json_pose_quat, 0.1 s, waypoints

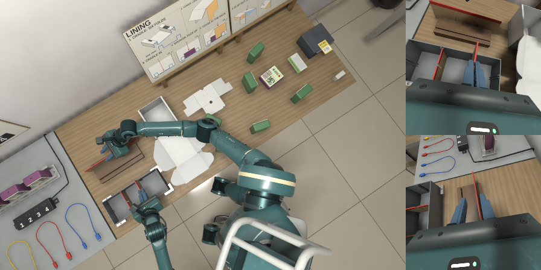R 674 -181 133, 53 54 -65, 71 -70 -1, 29. L 488 -61 130, 52 -52 -68, -70 -71 0, 2. Base. Camera 255 -190 1267, 3 -14 -99, -98 -21 0
{"right": {"position": [0.674, -0.181, 0.133], "rotation": [0.165, -0.839, -0.351, -0.382], "gripper": 0.029}, "left": {"position": [0.488, -0.061, 0.130], "rotation": [0.153, 0.847, -0.349, 0.370], "gripper": 0.002}, "base": [0.000, 0.000, 0.000]}

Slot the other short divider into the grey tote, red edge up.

{"right": {"position": [0.673, -0.181, 0.134], "rotation": [0.162, -0.839, -0.350, -0.383]}, "left": {"position": [0.488, -0.061, 0.116], "rotation": [0.150, 0.848, -0.350, 0.368], "gripper": 0.000}}
